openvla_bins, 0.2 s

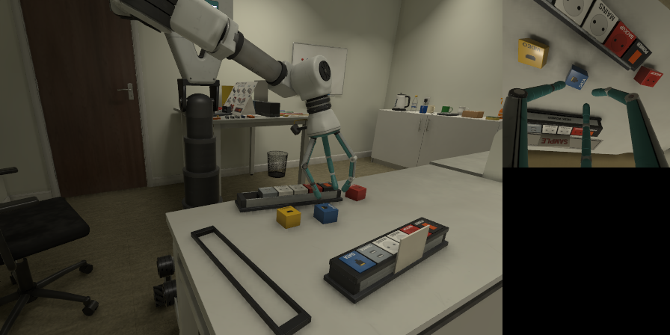R 222 53 685, 26 95 18, 92 -30 26, 50, tips 0 -54 199, 17 10 200, -17 10 200. Camera 337, 2 -96 -29

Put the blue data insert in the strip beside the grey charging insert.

127 136 130 135 121 147 73 128 128 128 128 128 128 128 128 128
